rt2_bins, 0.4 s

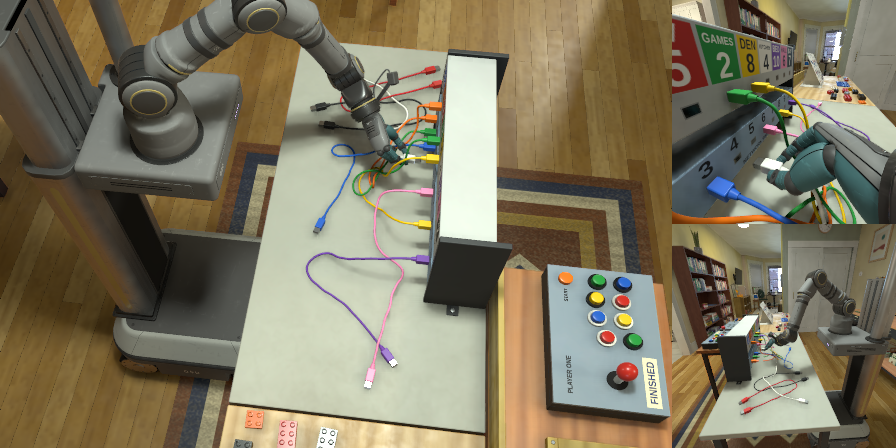R 537 64 94, 70 0 -71, -1 -100 0, 3, tips 14 29 104, 13 52 105, 6 38 52. Base. Camera 491 -824 1262, -6 51 -86, 99 12 0

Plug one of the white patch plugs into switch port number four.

0 135 127 127 128 128 128 254 128 128 128 128 128 128 128 128 128 128 128 128
